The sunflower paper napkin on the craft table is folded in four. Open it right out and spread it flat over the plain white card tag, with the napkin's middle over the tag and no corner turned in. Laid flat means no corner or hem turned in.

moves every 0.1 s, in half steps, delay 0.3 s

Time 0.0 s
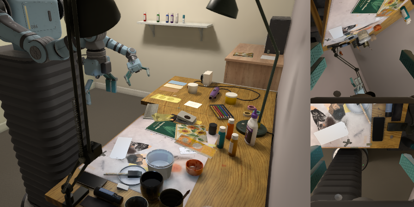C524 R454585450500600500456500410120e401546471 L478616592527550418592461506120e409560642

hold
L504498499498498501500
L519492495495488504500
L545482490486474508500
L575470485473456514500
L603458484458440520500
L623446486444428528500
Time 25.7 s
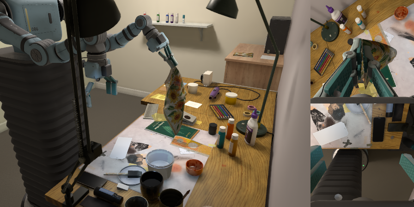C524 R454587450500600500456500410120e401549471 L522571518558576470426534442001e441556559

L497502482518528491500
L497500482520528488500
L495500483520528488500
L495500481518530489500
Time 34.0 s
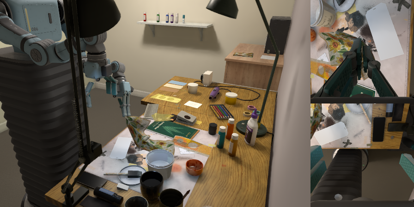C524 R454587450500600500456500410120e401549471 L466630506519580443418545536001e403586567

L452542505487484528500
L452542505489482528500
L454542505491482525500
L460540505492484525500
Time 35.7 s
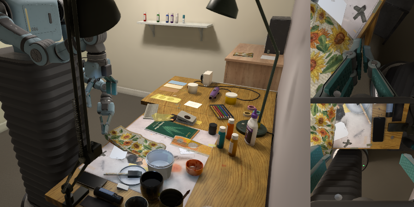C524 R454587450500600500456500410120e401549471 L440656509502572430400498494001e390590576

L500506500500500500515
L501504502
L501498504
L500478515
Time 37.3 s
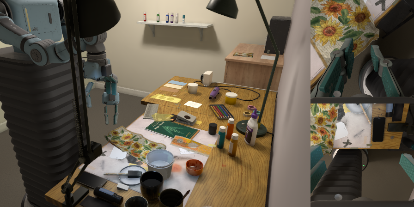C524 R454587450500600500456500410120e401549471 L447649524507581442407484466032e389591584

L526514528515472517505
L525514528515470517500
L524512527515472517500
L521510523512476513500
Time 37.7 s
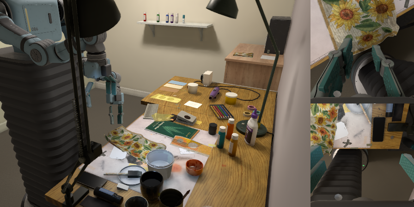C524 R454587450500600500456500410120e401549471 L452652530507588453420477445036e394591583

L516508519509482510500
L507504510505490505500
hold
L500498500502500499500
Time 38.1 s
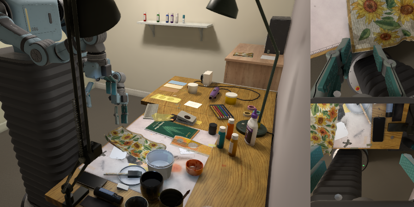C524 R454587450500600500456500410120e401549471 L457655535505592462435474428039e400590583

hold
hold
L500504500495500504500
L502506499488498510500
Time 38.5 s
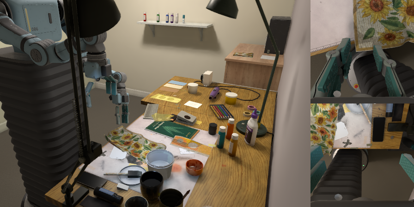C524 R454587450500600500456500410120e401549471 L458655536505593464437475426039e402589582

L504506501483496513500
L505508503480496516500
L507508502476496519500
L507508502476496519500
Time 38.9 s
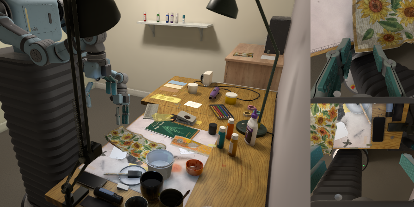C524 R454587450500600500456500410120e401549471 L458656536501591459439468427039e404589583

L507506502481496514500
L504504501486496510500
L499502496
L493500491
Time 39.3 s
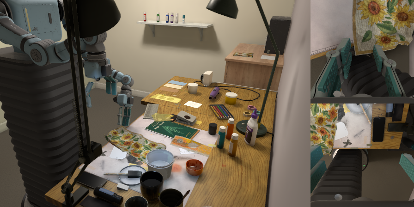C524 R454587450500600500456500410120e401549471 L459658536491583445447449432039e412586587

L492500488
L492498488
L496494493
L498492499
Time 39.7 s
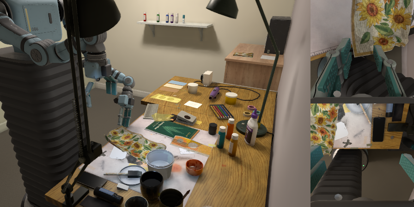C524 R454587450500600500456500410120e401549471 L459658535489580441450444434039e415585587

L500490500
L499488498
L497490497
L496494495498500501500
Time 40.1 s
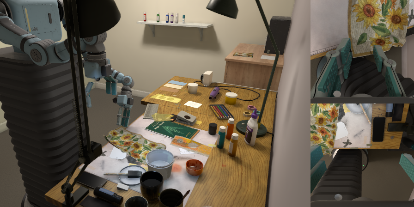C524 R454587450500600500456500410120e401549471 L458657534489580441450445434039e413586586

L496496495
L496496495
L496496493
L496498493
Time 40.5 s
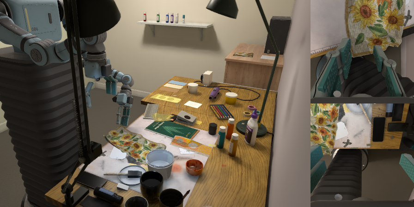C524 R454587450500600500456500410120e401549471 L458655533489580441450444434039e412586587

L496500493
L496500493
L496498495
hold
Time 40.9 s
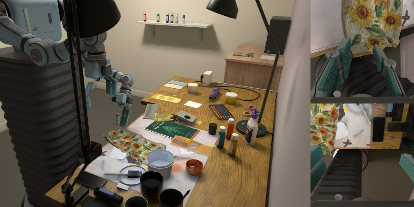C524 R454587450500600500456500410120e401549471 L457655531489580441450444434039e411587586

hold
L500500500
L500502500502500499494
L501506502509498495500
L499508504518496491488
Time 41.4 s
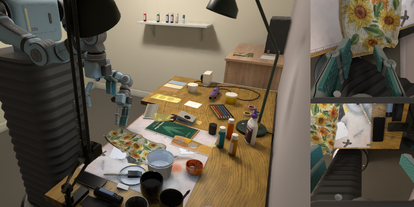C524 R454587450500600500456500410120e401549471 L456654531489580441450444434039e411587586

L500510506522494488500
L500512506520494488487
L504510507512496492500
R500500500 L506508507505498496483
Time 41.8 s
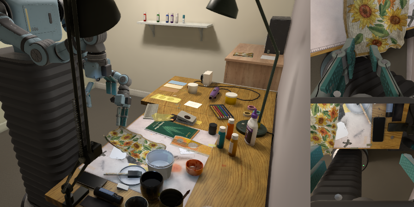C524 R454587450500600500456500410120e401549471 L457656531494585448449452429025e409587585

L507508509
L507508510
hold
hold
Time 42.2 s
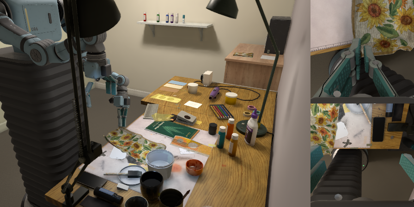C524 R454587450500600500456500410120e401549471 L457658533499589454449460424001e406588583

hold
hold
L501492496500502500500
L502480491502504499500
L503468487502506499500
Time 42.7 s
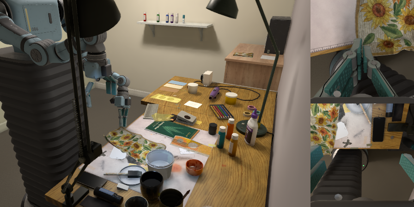C524 R454587450500600500456500410120e401549471 L458659534499589454449460424001e407588583

L503460481502508499500
L504458478504508501500
L503458481504508501500
L501466483502506499500
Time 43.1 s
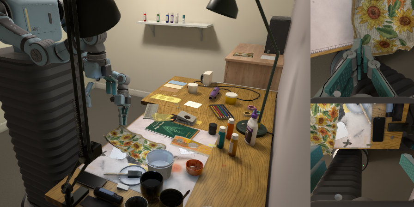C524 R454587450500600500456500410120e401549471 L458655532498589455446461425001e407588582

L503476487500504500500
L503488495
hold
hold
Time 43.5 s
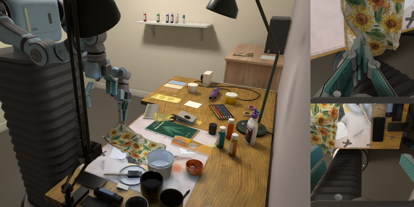C524 R454587450500600500456500410120e401549471 L459646528496591458442463427001e407587579

hold
L495492491500502500500
L492484477496504501500
L486472458492508500500
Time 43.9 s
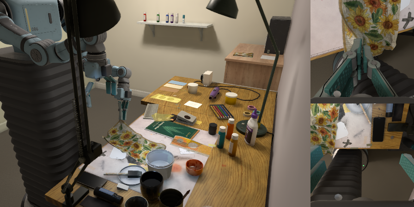C524 R454587450500600500456500410120e401549471 L459645527496590458442463427001e408587578

L480462443489512499500
L477454434485514500500
L474454428484514502500
L472462429481514507500
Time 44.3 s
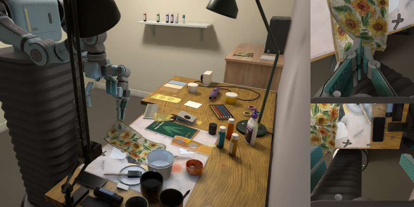C524 R454587450500600500456500410120e401549471 L457640521494589454439461431001e407587575

L468476436480514512500
L464486439480514518500
L462496444479512520500
L461504449479512520500
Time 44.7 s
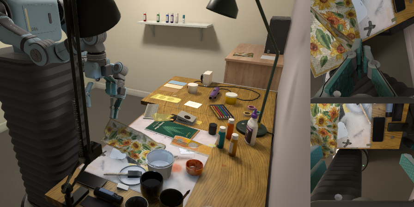C524 R454587450500600500456500410120e401549471 L451632506486583445434451443001e406585567

L460512455480510518500
L460520459483508513500
L461526463484506509500
L461532465484506509500
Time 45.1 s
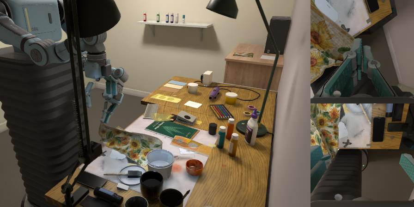C524 R454587450500600500456500410120e401549471 L443631494469571436437435458001e410582562

L464532468486506508500
L472526475491504505500
L481518483495502504500
L492510492496500501500
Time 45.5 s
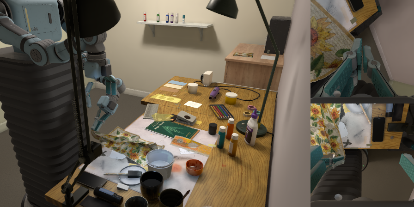C524 R454587450500600500456500410120e401549471 L434637485460560430440425470001e412579559

hold
hold
hold
hold
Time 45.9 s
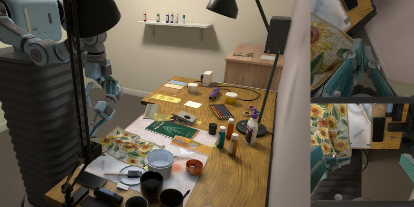C524 R454587450500600500456500410120e401549471 L431640482458556428442423474001e416576556

hold
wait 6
L487502506499502502500
L475506509495504505500
L466512512492504508500
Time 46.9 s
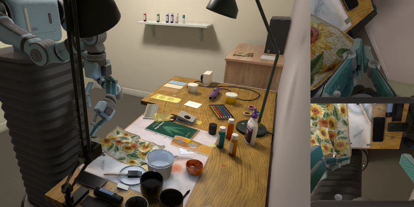C524 R454587450500600500456500410120e401549471 L431641482458556428441423474001e416576556

L459516516492504508500
L460526513493500504500
L465534508492496500500
L472534506489490497500
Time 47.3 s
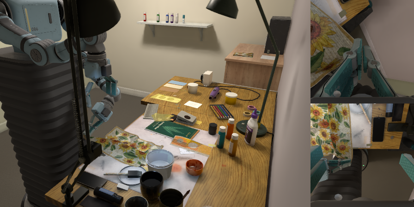C524 R454587450500600500456500410120e401549471 L425643484454551427444420478001e415577557

L482528503488486493500
L490516503491490496500
hold
hold
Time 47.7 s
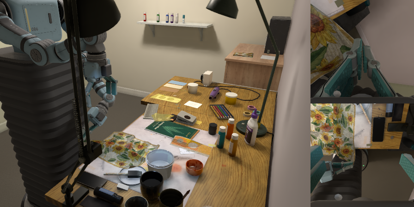C524 R454587450500600500456500410120e401549471 L418649486458546422445419482001e412580559

hold
hold
hold
hold
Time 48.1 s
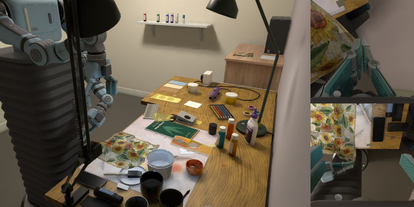C524 R454587450500600500456500410120e401549471 L418651486461544419445419483001e410581560

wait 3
L501500502498498501510
L501498502498498499525
L501498504498500501500
L501496504500502500531
L504496505
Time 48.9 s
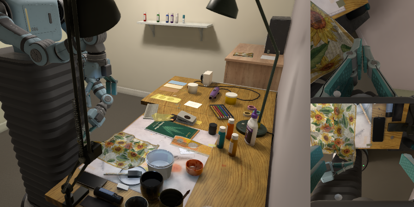C524 R454587450500600500456500410120e401549471 L418651486461543419445419483003e410581560

L502496506501502502527
L502496506501502502500
L504496505500502500519
L501496504500500500500
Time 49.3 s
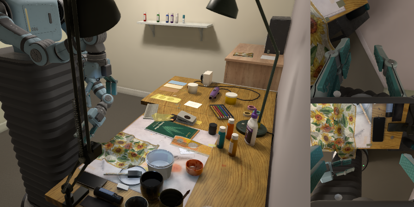C524 R454587450500600500456500410120e401549471 L418650487461543419444419483043e409582561

hold
hold
L500500500
hold
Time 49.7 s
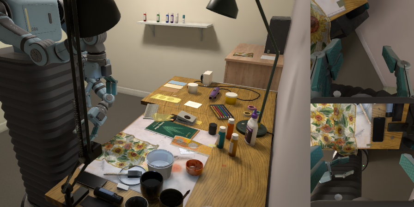C524 R454587450500600500456500410120e401549471 L419649488460543419445418483070e409582562

hold
hold
hold
hold
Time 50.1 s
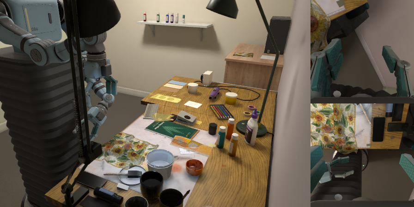C524 R454587450500600500456500410120e401549471 L419649488460543419445418483070e408582562

hold
hold
R503510503500498500492 L509494510
R505522505499496498479 L520486519
R507534509497494490500 L534476534
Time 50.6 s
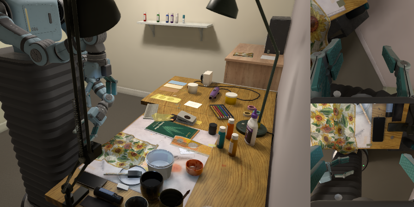C524 R454587450500600500456500410120e401549471 L419649488460543419445418483070e408582562

R507540510493494481473 L548470547501500498494
R507542510492494479500 L560468543504496493500
R507542510495492481483 L565470532507494490485
R507542510495492483500 L566476515514490484500
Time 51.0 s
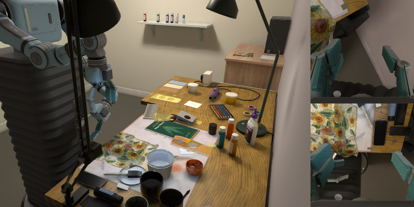C524 R455593451505600499459501409095e400552473 L424646493460544419444419483070e407584566

R507544509493492483481 L571482501519488478488
R507542509494494485500 L574486496520486476500
R509542510496494485482 L574486496520486474488
R509542510495492483500 L574484496521484471500
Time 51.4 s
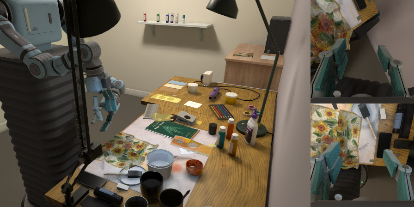C524 R457602454519598494464502407070e394563478 L439640499470555422438427473052e407586571

R507542510493492483481 L574484496522484473488
R508542512493492483500 L574482496522484473500
R508542512495492483481 L576482496521484471488
R509542510496492485500 L576482496521486471500
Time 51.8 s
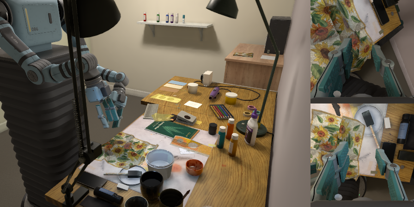C524 R459611455531595492469502405045e388571482 L454637498489570429429445456032e409585568

R508542508496494485483 L574484498522486473490
R507544509495494483500 L576482497524484473500
R507542510493492483487 L570482497522484473493
R507536509494494487500 L556486499517488479500
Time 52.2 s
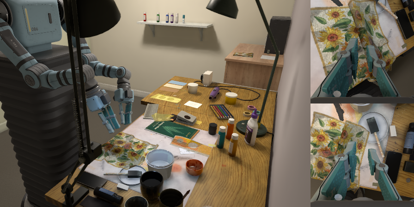C524 R461620458542590490475501403018e382576486 L470633497511580441426467442012e412581563

R504526507497496488500 L537490498510492485500
R501514504 L518494499506496490500
R500504500499498498500 L506498500
R500500500
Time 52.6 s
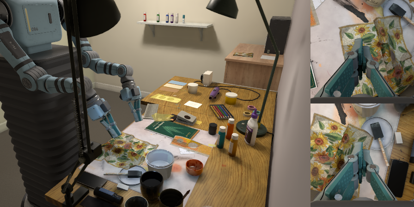C524 R463629460552585489479500402000e377580488 L484630497529584454428487432000e417576557

hold
hold
R500508500e500508500 L500508500e500506500
R500522500e500522500 L500522500e500520500
R500538500e500538500 L500538500e500536500
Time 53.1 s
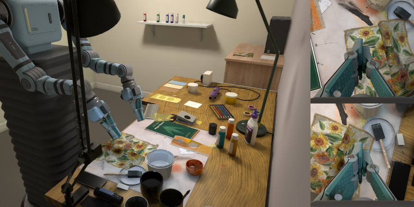C524 R463630460553584489480500402000e376581489 L485630497532584455428491431000e417575556

R500548500e500544500 L500548500e502544499
R500550500e500544500 L500550500e502542499
R500540500e500542500 L500542500e502540499
R500536500e500542500 L500538500e500540500
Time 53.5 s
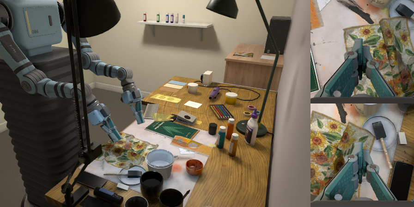C524 R463635460553584489480500402000e376585488 L485635497532584455428491431000e417579556

R500540500e500542500 L500538500e500542500
R500542500e500542500 L500540500e500542500
R500534500e499542502 L500534500e499542498
R500520500e499536502 L500520500e498536499
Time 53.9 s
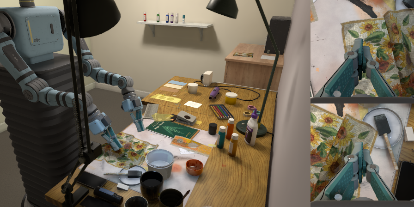C524 R463645460553584489480500402000e376594488 L485645497532584455428491431000e417588556

hold
hold
hold
hold
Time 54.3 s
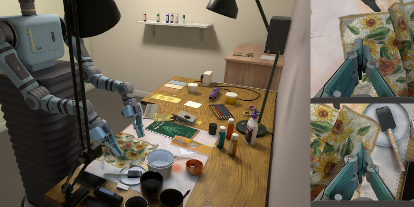C524 R463653460553584489480500402000e376603489 L485652497532584455428491431000e417597556

hold
R500508500 L500512500
R500516500 L500522500
R500522500 L500528500
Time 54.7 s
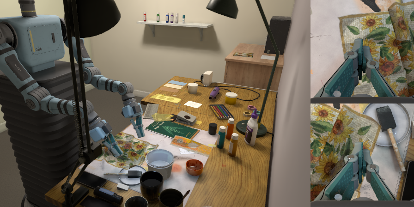C524 R463652460553584489480500402000e376603489 L485652497532584455428491431000e417598556

R498526501 L501532502
R498530501 L501532502
R498530501 L499528502
R500524500 L499518502
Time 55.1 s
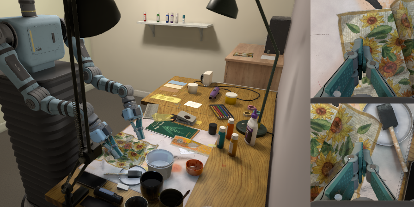C524 R463655460553584489480500402000e376603488 L485656497532584455428491431000e418597556

R498516501 L502508506
R498512501 L509508516
L516508527
L520508534
